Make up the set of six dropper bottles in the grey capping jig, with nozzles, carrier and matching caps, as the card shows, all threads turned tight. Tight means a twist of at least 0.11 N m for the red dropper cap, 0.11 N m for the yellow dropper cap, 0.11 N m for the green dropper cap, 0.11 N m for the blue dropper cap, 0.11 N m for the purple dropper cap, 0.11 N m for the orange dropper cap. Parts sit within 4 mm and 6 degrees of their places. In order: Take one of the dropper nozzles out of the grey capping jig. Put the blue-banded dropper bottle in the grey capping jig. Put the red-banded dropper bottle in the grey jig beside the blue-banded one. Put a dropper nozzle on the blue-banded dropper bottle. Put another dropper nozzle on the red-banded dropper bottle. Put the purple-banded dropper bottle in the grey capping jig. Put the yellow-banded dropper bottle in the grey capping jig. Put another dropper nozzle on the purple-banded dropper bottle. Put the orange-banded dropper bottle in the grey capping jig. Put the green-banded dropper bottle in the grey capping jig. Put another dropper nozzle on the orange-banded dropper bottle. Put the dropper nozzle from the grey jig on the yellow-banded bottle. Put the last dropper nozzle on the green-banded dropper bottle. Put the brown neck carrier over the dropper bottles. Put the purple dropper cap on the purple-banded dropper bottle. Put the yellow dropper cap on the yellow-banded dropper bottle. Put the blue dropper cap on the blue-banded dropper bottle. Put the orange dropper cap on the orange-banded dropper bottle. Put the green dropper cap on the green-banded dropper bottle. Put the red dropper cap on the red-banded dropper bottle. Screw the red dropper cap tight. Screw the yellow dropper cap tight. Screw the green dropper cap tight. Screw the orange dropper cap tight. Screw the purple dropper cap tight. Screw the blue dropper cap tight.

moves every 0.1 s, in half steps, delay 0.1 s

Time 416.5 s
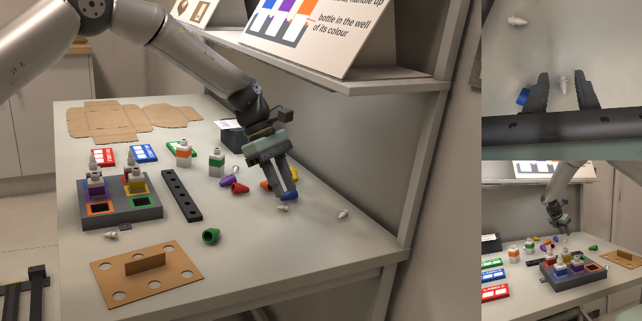C523 R531602454542585468436503423032e438508433

R491514502536494524500
R491516508530494524500
R495518510519494518500
R500514506508498509500
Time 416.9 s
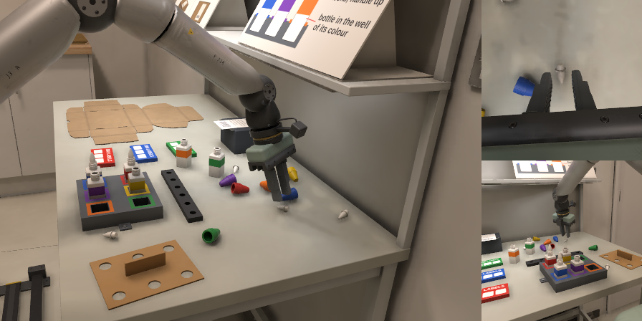C523 R529605455527596492439511422025e444506419

R498508504503500503500
hold
hold
hold
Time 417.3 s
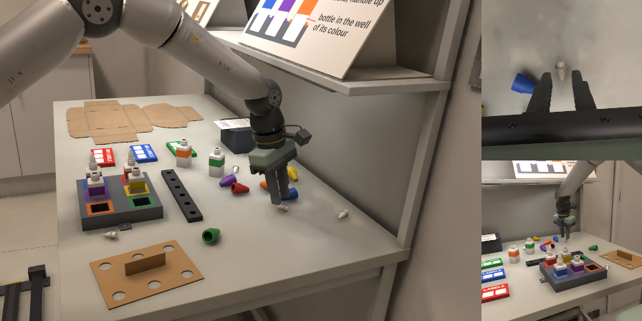C523 R529606455524597496439512421025e446507417

hold
R501514501e509508495
R501526504e513514499
R503526503
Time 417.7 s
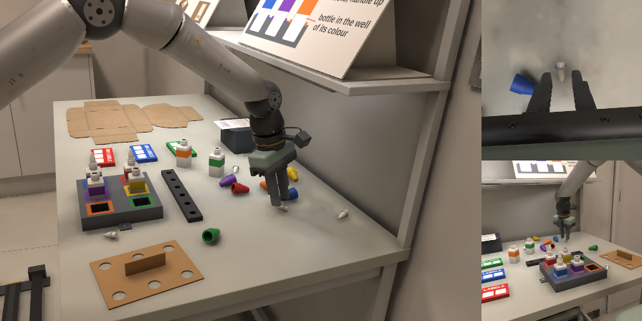C523 R529609455523597496439512421025e447508416

R501518504
R501512501
R500504500500500500497
hold
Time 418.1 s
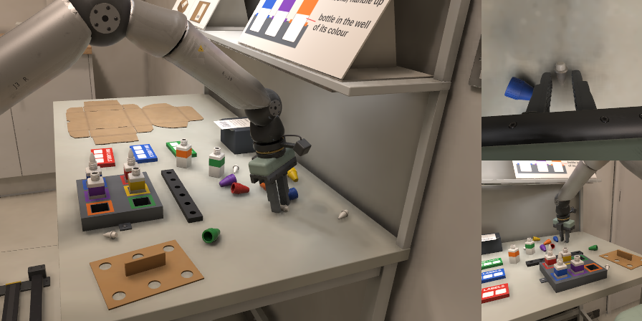C523 R529612456524597496439512422025e448510417

R500502500500500500497
hold
R500502500500500500497
hold
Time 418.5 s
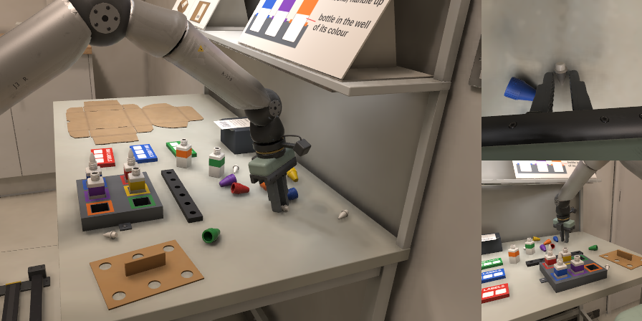C523 R529612456524597496439512422016e448510417

R500500500500500500497
hold
R501500501500500500497
hold
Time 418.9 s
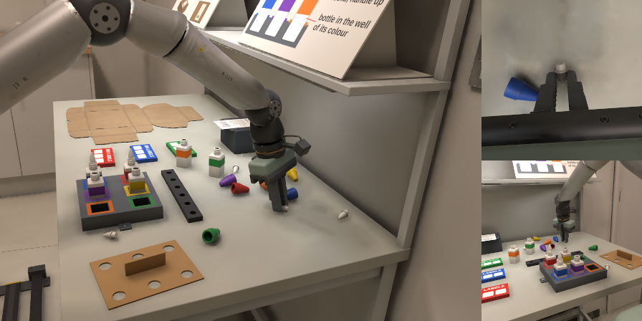C523 R529612456523597496439512422012e448510417

hold
hold
R497494500500502500494
R494484500503502500494
R480474499510502505495
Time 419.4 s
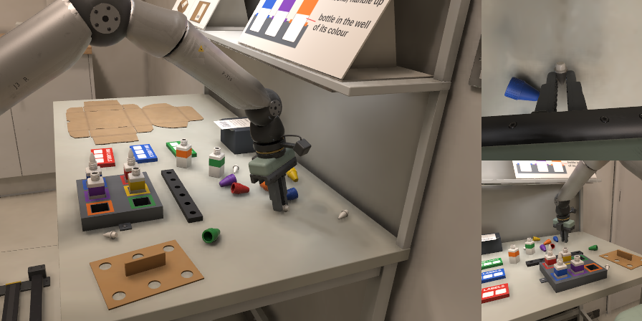C523 R529612456523597496439512422011e448510417

R462470497518502511500
R437468496530506518500
R412468496541508525500
R395468495548510529500
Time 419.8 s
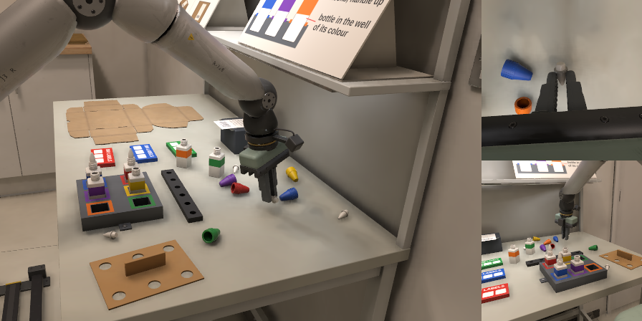C523 R520606456516598509435518426011e445502408

R387470495552510534500
R384470494552508536500
R383470493551508538500e488494376
R383472496552508539500
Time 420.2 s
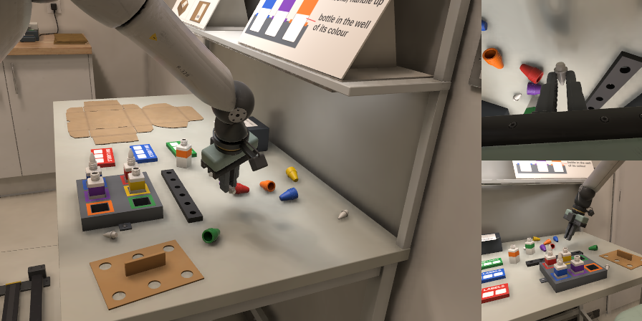C523 R496599454496589544425526439011e440493385

R384470494552508539500
R384468494550506541500
R383468493549504542500
R384470494549502542500e510574380
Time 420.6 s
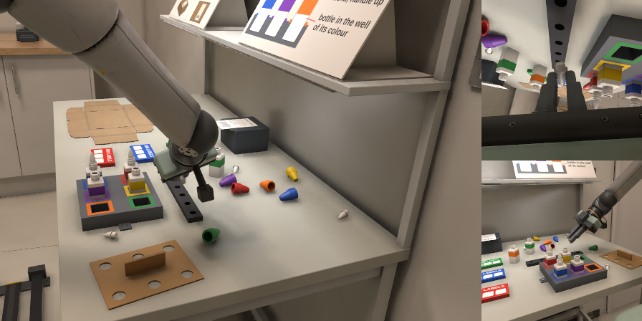C523 R470592453477563574414523454011e438496358

R386470493549500542500
R388470493549500542500
R394472493545498540500
R413482493535498533500
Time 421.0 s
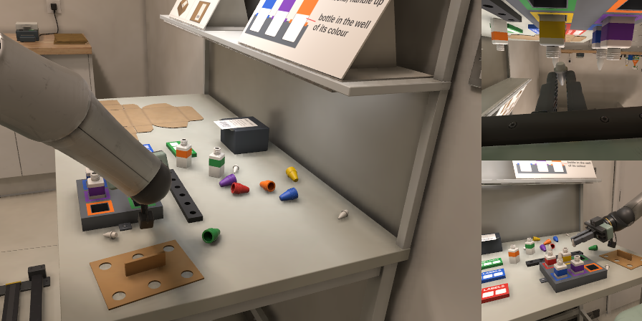C523 R444586452464522591408510462011e440515334

R437494496527498524500
R462502497516498515500
R483506499505498506500
R494506500501498501500
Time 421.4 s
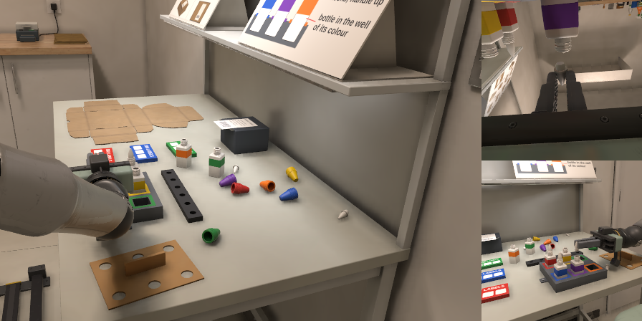C523 R430584450462495592408500462011e442533323

R500502500
hold
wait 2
R500502500
R500508500
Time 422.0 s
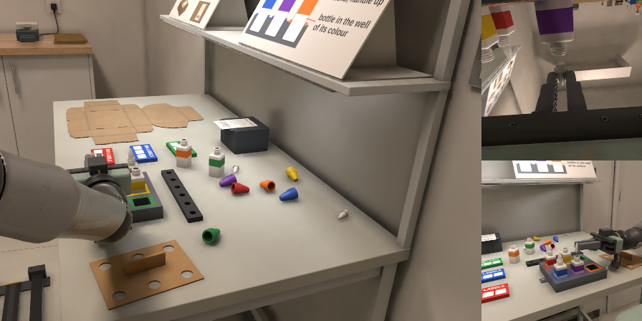C523 R429584450461495592408500461011e443534324

R500512500
R500512500
R500510500
R500510500
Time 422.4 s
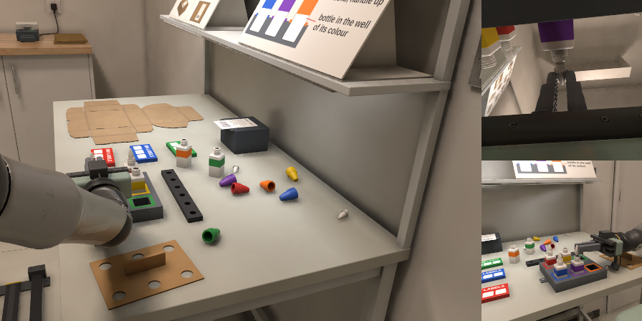C523 R429586450461495592408500461011e444536324

R500512500
R500512500
R500514500
R500518500
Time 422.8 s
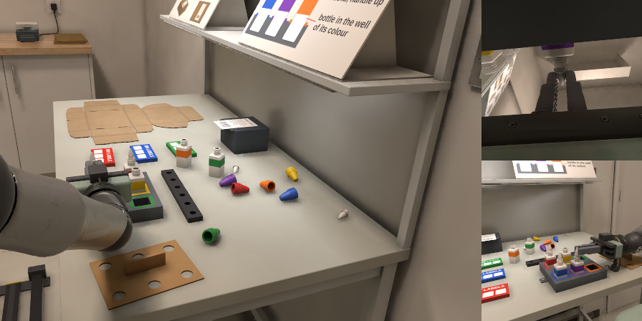C523 R429588450461494592408500461011e445538324

R501520499
hold
R501500501497500500500
hold
